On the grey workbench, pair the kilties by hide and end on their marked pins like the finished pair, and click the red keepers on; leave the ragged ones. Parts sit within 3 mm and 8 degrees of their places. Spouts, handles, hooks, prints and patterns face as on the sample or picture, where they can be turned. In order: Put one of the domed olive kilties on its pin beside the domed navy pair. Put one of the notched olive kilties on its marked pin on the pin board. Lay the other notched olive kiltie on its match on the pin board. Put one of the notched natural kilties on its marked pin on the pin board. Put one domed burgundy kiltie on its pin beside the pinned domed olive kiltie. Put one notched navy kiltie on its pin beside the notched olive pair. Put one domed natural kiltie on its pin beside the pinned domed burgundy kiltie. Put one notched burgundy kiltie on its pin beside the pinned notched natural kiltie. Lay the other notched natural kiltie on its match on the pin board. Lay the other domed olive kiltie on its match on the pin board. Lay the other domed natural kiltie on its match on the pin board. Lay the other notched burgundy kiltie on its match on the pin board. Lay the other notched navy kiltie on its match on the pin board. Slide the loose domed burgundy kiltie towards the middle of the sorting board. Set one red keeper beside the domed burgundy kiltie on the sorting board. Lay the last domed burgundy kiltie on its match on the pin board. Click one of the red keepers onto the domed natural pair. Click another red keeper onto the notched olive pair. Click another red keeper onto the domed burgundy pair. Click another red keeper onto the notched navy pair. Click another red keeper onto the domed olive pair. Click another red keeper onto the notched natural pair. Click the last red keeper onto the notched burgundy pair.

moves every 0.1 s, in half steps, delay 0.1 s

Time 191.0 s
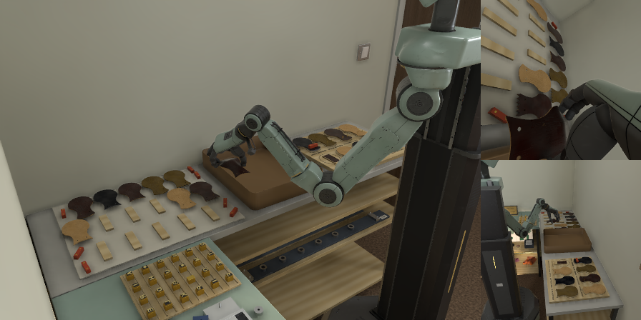C526 R489672601510589544402502518083t519505649i531608650m508606650r487549578e575676556

B435500501
B435500501
B435500502
B435500502
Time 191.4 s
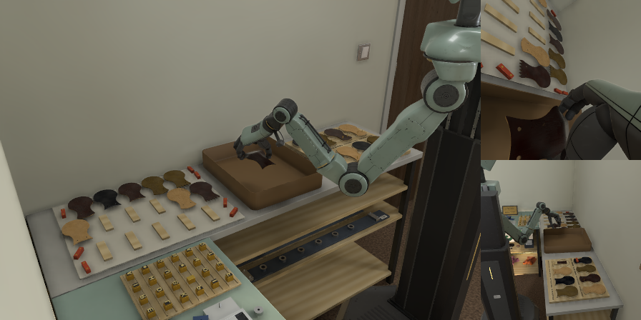C526 R517672618510589544402502518083t519505649i531608650m508606650r487549578e599676572

B435500502
B436500501
B438500501
B440500501
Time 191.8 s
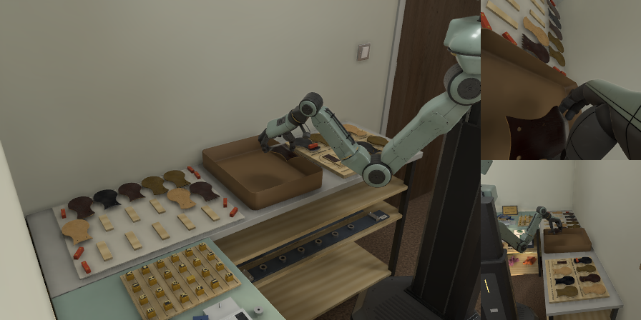C526 R541672633510589544402502517083t519505649i531608650m508606650r487549578e623676587

B442500501
B443500501
B445500502
B449500502
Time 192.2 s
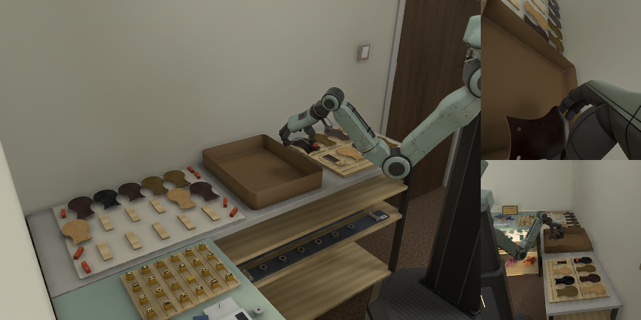C526 R562672647510589544401502517083t519505649i531608650m508606650r487549578e646676601

B452500501
B456500501
B459500501
B463500501
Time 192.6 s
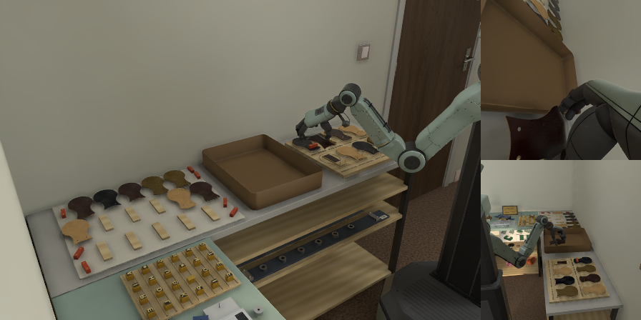C526 R580672657509590544401502517083t519505649i531608650m508606650r487549578e664676612

B467500500
B471500500
B475500501
B480500501
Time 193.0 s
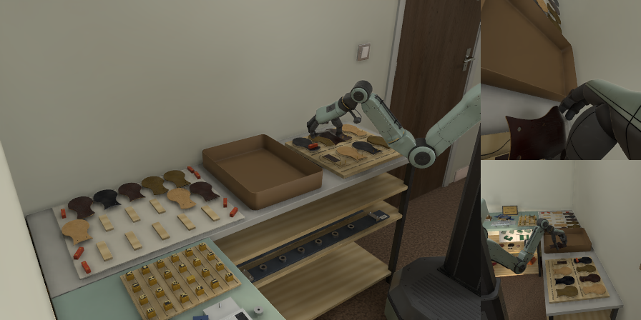C526 R592672665509590544401502516083t519505649i531608650m508606650r487549578e677676621

B485500500
B489500500
B494500500
hold
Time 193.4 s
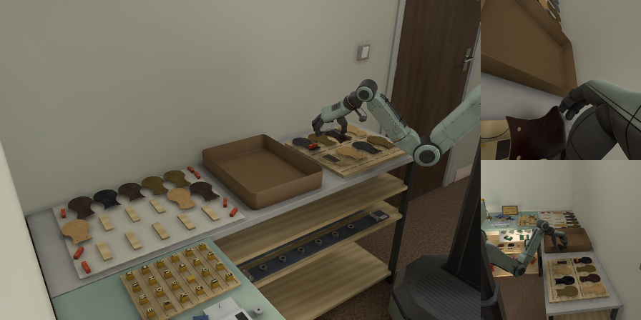C526 R597672668509590544401502516083t519505649i531608650m508606650r487549578e683676625

hold
R507514515
R518530530499502498500
R519556531496504498500
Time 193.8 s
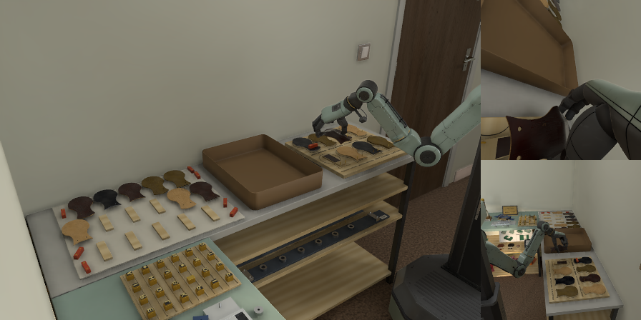C526 R598674670510589544401503517083t519505649i531608650m508606650r487549578e684676625

R513578521496504498500
R505584509499504498500
R500580503500504500500
R501562502
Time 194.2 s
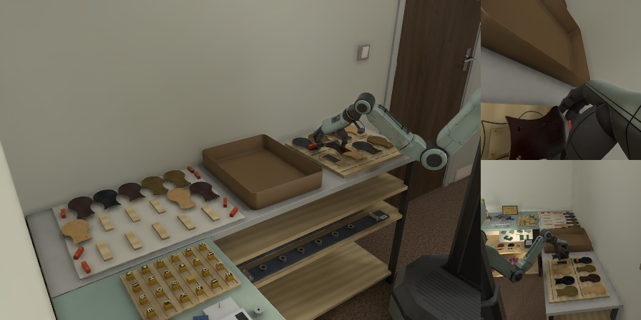C526 R600691674513590541402505520083t519505649i531608650m508606650r487549578e691680625

R503540500
R500520500
hold
hold
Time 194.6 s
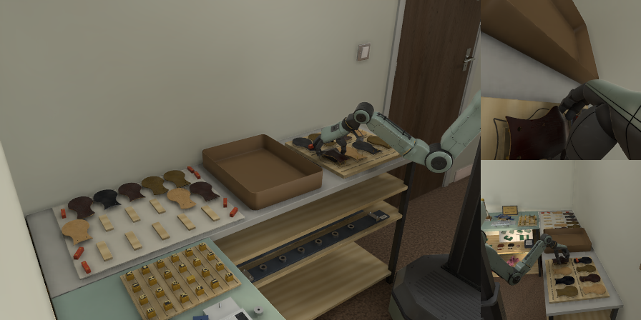C526 R600699675512590541402504520083t519505649i531608650m508606650r487549578e696683624

hold
hold
hold
R502500499
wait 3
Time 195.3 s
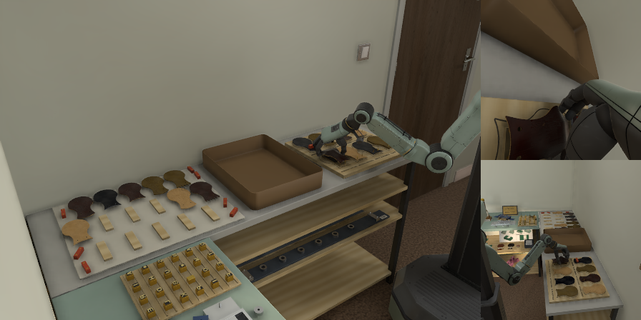C526 R601699674512590541402504520083t519505649i531608650m508606650r487549578e696683623

R501502502
R503504503499502498500
R504508502
R501510502
R500510500
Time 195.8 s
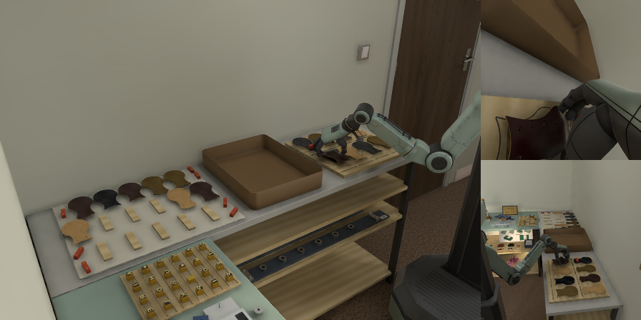C526 R601700675513590541402505521083t519505649i531608650m508606650r487549578e696683624

R500508500
hold
hold
R500504500500500500500
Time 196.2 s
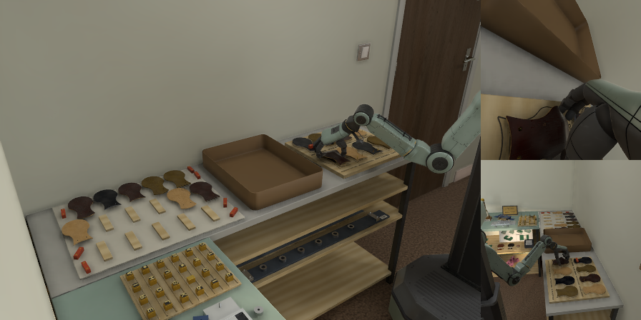C526 R601701675513590541402505521083t519505649i530607650m508606650r487549578e697683623

R501504502
Rt500501500
R500506503498500504500i500499500
R500508503497500508500t500499500i500501500
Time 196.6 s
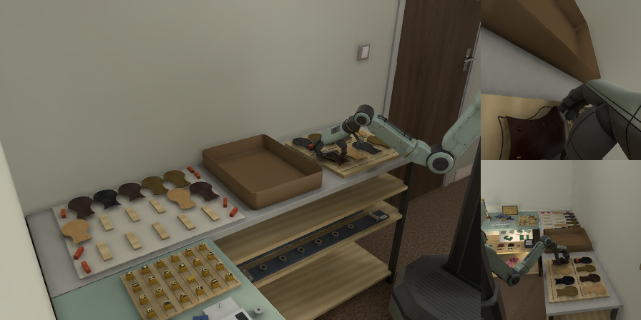C526 R601701675512591541402504521084t519505649i530608650m508606650r487549578e697683623

R500508503498500510500m500501500
R498508504498500510500t500499500i500502500m500502500
R498504501t500499500i500502500m500502500
R498498501t500497500i500504500m500504500
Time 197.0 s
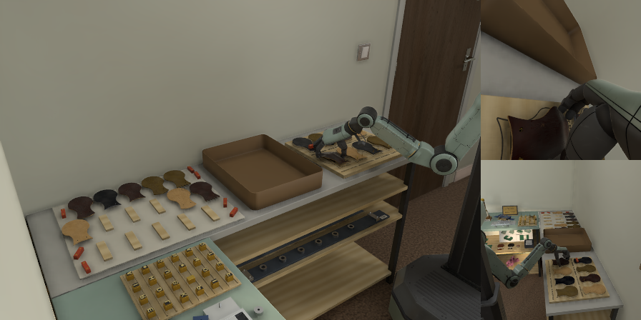C526 R601702675505592539402496521087t519502649i530609650m508608650r487549578e701685623

R498484501t500494500i500506500m500506500
R500466500t500498500i500502500m500502500r500500501
R499444498t500497500i500502500m500504500
R499428498t500499500
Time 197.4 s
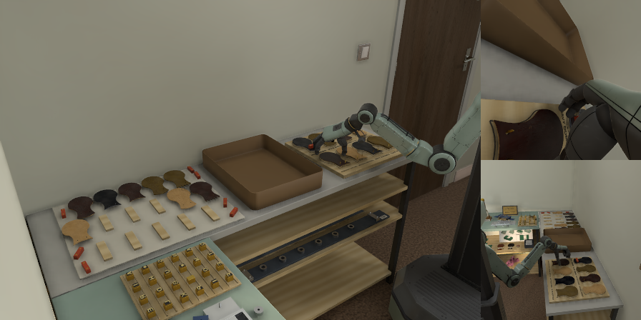C526 R600697675505592539402496521096t519498649i530614650m508612650r487549579e700684624

R496414498
R490404498
R485402495500498500500r500500501
R479404494
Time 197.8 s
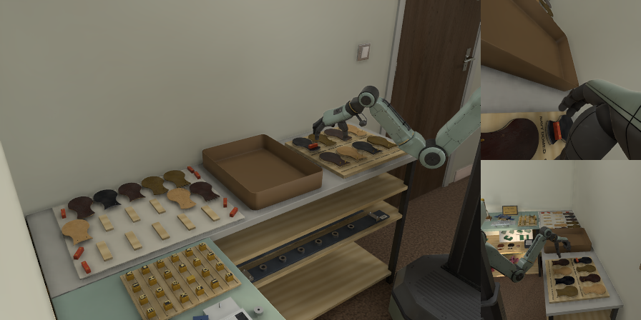C526 R599677675504592539402496520100t519496649i530615650m508615650r487549579e691680627

R469408492
R460410490
R449418486500498500500
R439426484
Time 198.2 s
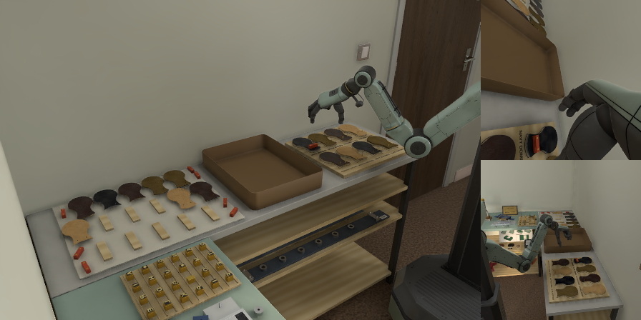C526 R593659673504592539402496520100t519496649i530615650m508615650r487549580e676669630

R429438482
R421450479500498500500
R412466475
R407478475
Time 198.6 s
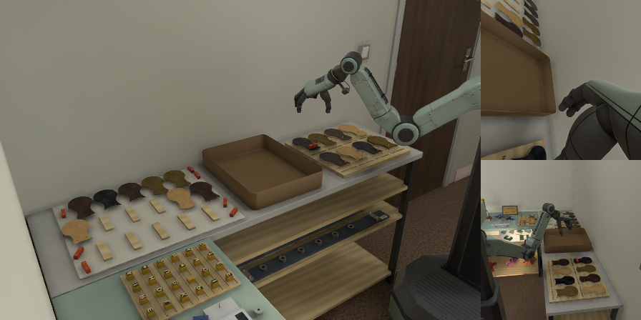C526 R575644668504592539402497518100t519496649i530615650m508615650r487549580e661655630

R404490475
R406498473
R410500475500498503500
R411500476500496503500
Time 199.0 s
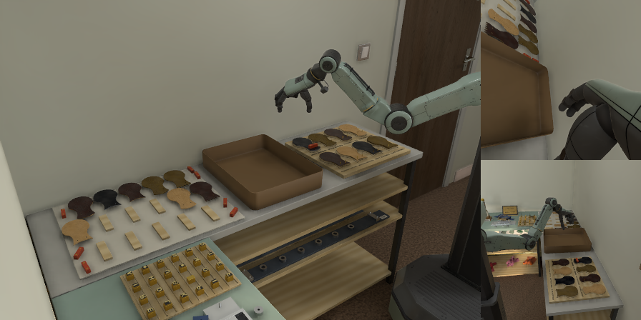C526 R554642662505592539402498518100t519496649i530615650m508615650r487549580e650641627

R419502480
R428502481
R433502481501498504500
R442502484
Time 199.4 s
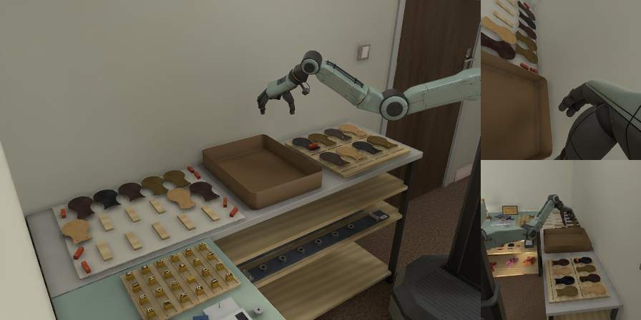C526 R538642658505592538402498517100t519496649i530615650m508615650r487549580e642626624

R453502488
R474502494
hold
hold
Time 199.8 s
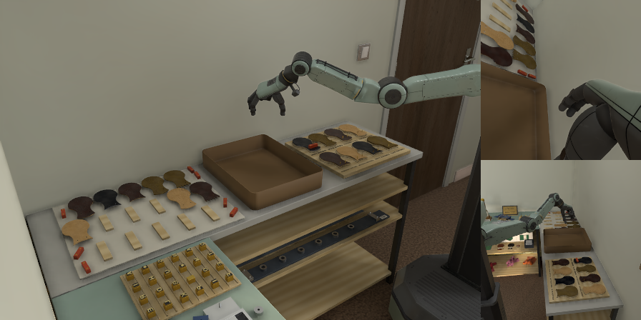C526 R528642655504592539401497517100t519496649i530615650m508615650r487549580e638613622

hold
hold
R498500501
B502500500
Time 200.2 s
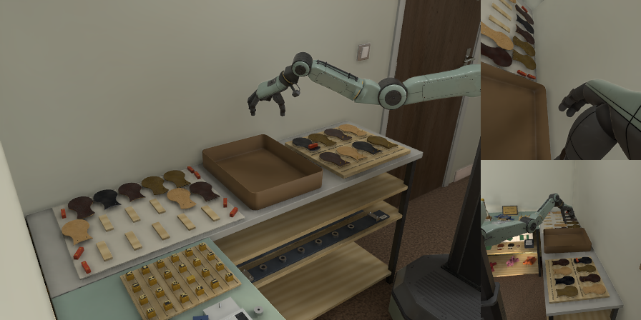C526 R528642655503592539401496516100t519496649i530615650m508615650r487549580e638615622

B508500500
B516500499
R497504497 B525500498
B532500497
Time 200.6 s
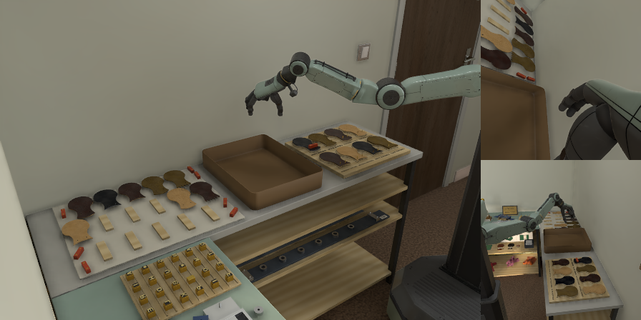C526 R524642654503592539401496517100t519496649i530615650m508615650r487549580e635614620

B539500497
B545500496
B550500495
B554500495
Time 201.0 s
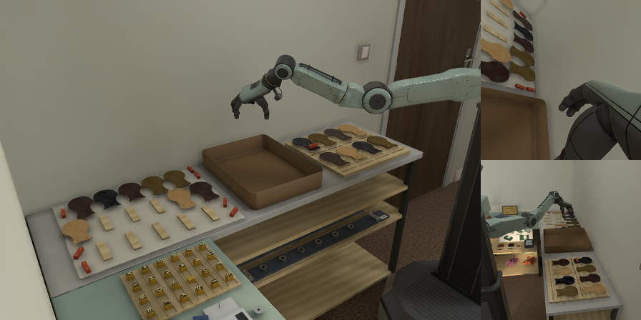C526 R512642647503592539402496517100t519496649i530615650m508615650r487549580e621615612

B558500495
B560500495
B561500495
B561500495
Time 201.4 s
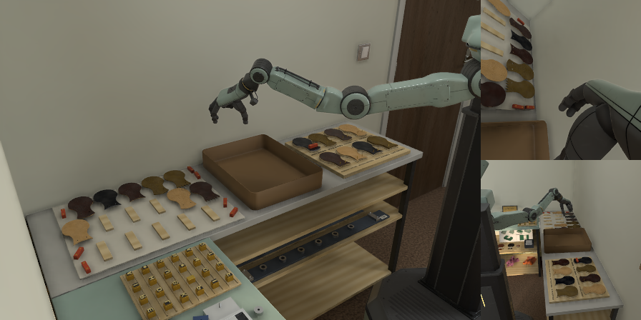C526 R488642635504592539402496519100t519496649i530615650m508615650r487549580e600615600

B560499495
B557499495
B554500497
B549500498
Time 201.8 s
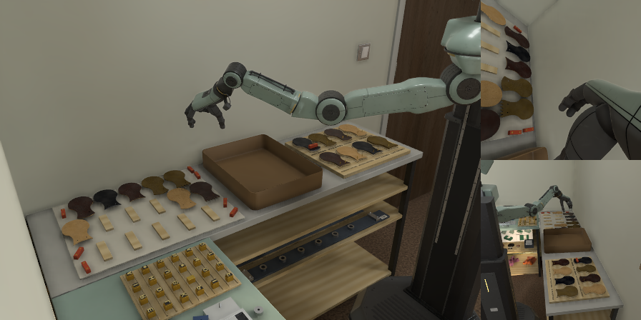C526 R466643625505592539402496521100t519496649i530615650m508615650r487549580e577615588

B544500497
B538500496
B532500497
B524500498
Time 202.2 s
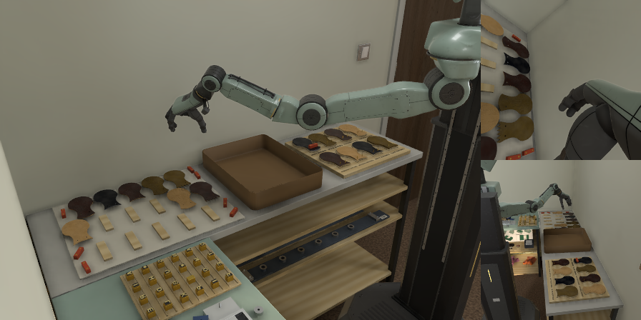C526 R450643617505592539402496521100t519496649i530615650m508615650r487549580e560614578

B516500499
B508500499
B504500500
B507500501
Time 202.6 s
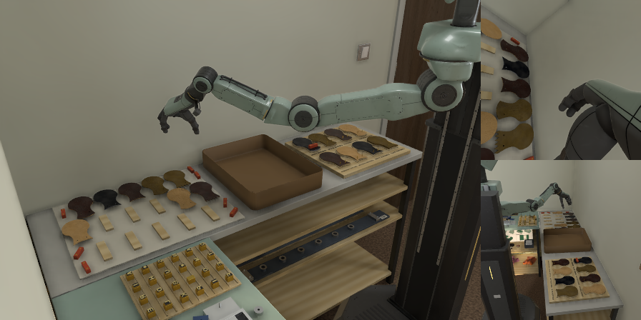C526 R445643615505592539402496522100t519496649i530615650m508615650r487549580e553614575

B516500502
B525500502
B532500502
B538500502
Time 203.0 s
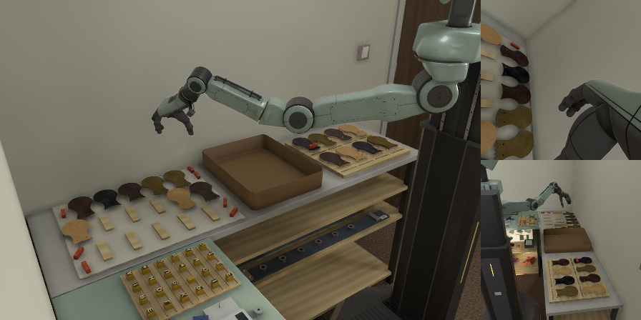C526 R438642610505592539402496521100t519496649i530615650m508615650r487549580e548615572

B544500502
B549500503
B554500503
B557500504
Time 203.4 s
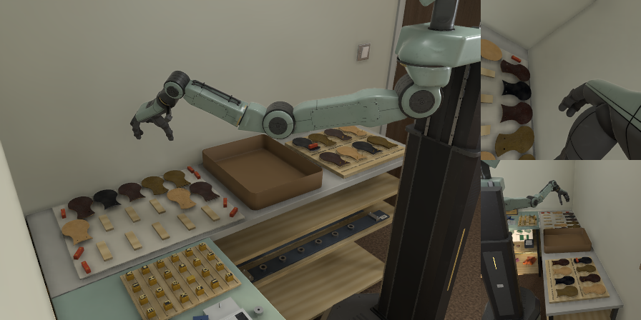C526 R423642600504592539402496521100t519496649i530615650m508615650r487549580e531615561

B559500504
B561500504
B561500503
B560500504
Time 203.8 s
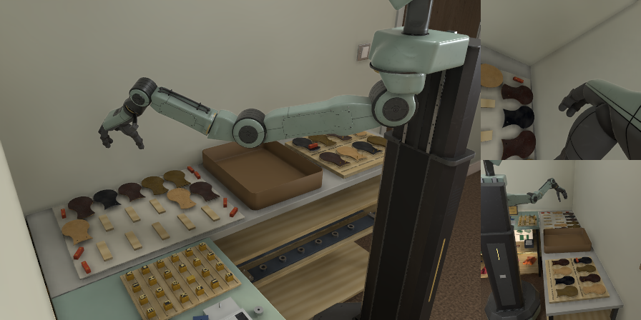C526 R399642584504592539402496520100t519496649i530615650m508615650r487549580e508615546

B558500504
B555500503
B551500503
B547500503
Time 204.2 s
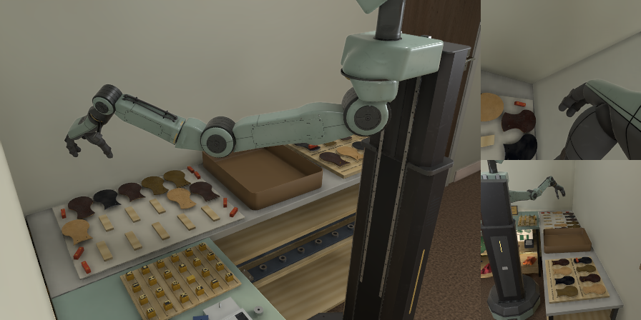C526 R374643566504592539402496519100t519496649i530615650m508615650r487549580e486614531

B541500503
B534500502
B527500502
B520500501
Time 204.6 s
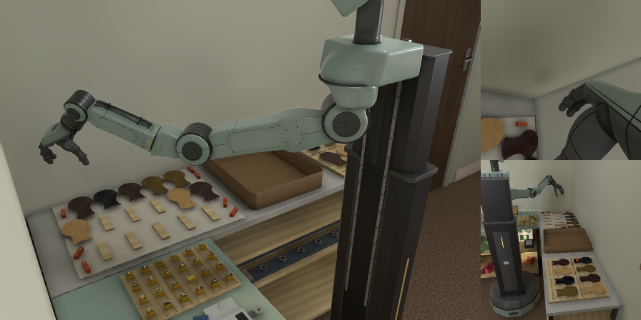C526 R360643556504592539402496518100t519496649i530615650m508615650r487549580e470614521

B512500501
hold
hold
hold
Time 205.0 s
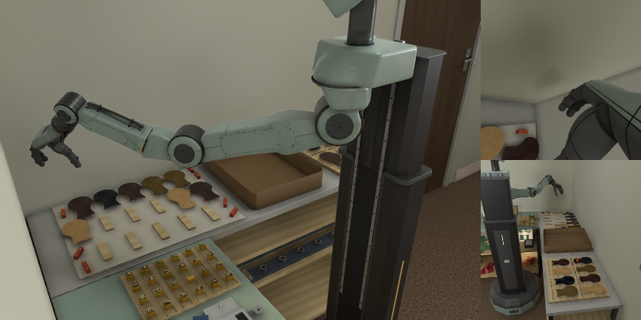C526 R355643552504592539402496518100t519496649i530615650m508615650r487549580e465614517

hold
hold
hold
hold
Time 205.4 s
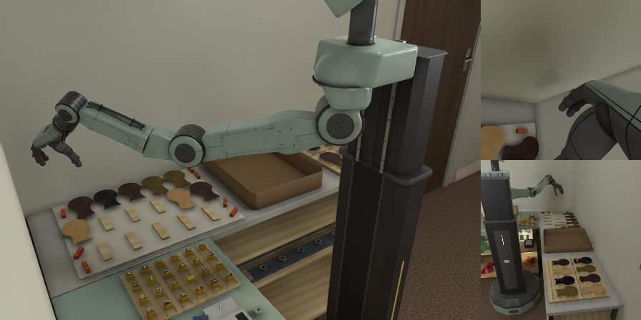C526 R355643552503592539402496518100t519496649i530615650m508615650r487549580e465615517

hold
hold
hold
R500502500
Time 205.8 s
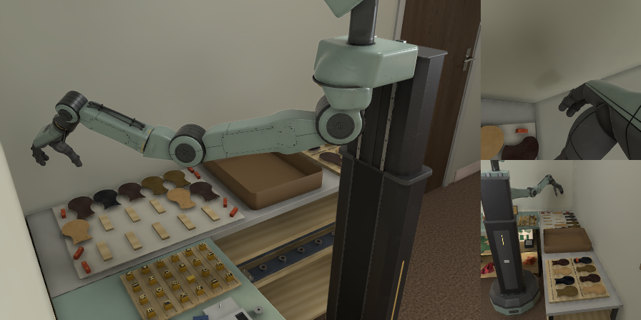C526 R356642552503592539402496518100t519496649i530615650m508615650r487549580e465615517

R500508500e500508500
R500522500e500522500
R500536500e500536500
R500546500e500546500
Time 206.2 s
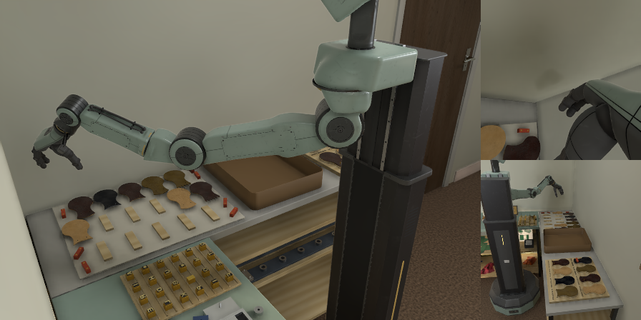C526 R356646552503592539402496518100t519496649i530615650m508615650r487549580e465617517

R500554500e502550499
R500548500e502546499
R502542499e500544500
R502542499e500544500
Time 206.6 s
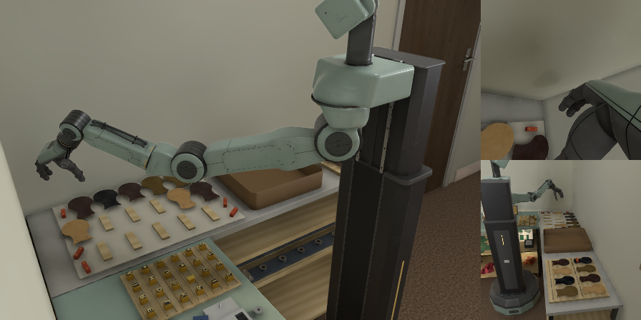C526 R355656552503592539402496518100t519496649i530615650m508615650r487549580e466627517

R500544500e500542500
R500540500e500540500
R500538500e500540500
R502538499e500540500
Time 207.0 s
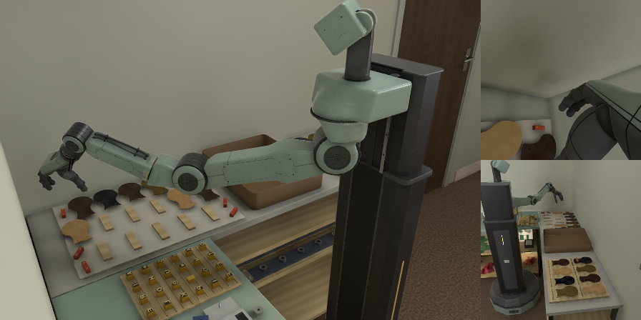C526 R355667552503592539402496518100t519496649i530615650m508615650r487549580e466637517

R502532499e500536500
R500518500e498524501
hold
hold
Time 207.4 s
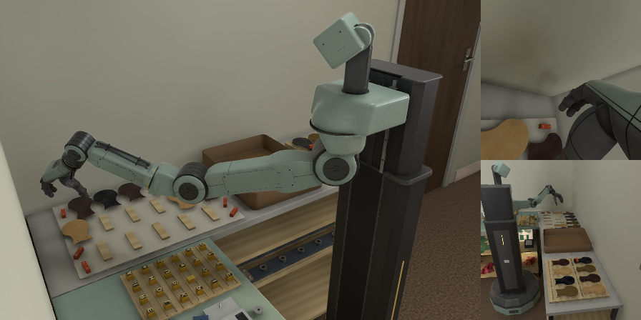C526 R355672552503592539402496518100t519496649i530615650m508615650r487549580e465644517

hold
hold
hold
R497528500
